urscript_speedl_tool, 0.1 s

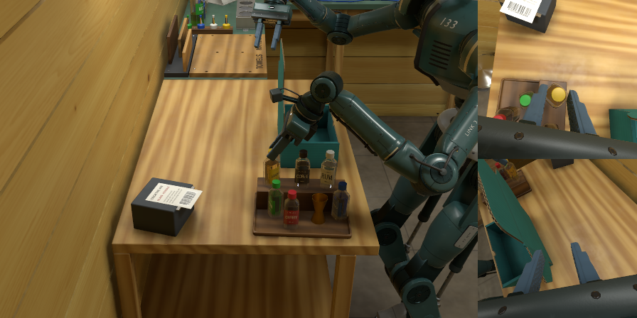R 74 619 1672, -22 74 -63, -95 0 33, 40. L 79 717 1224, -53 84 11, 19 -1 98, 30. Base. Camera 874, 0 52 86, 100 1 0

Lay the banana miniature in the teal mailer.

speedl(in_tool([0.000, 0.000, 0.000, 0.00, 0.00, 0.00]), a=5) # right
rq_move(162) # right
speedl(in_tool([0.000, 0.000, 0.000, 0.00, 0.00, 0.00]), a=5) # left
rq_move(195) # left
set_base([0.000, 0.000, 0.00])
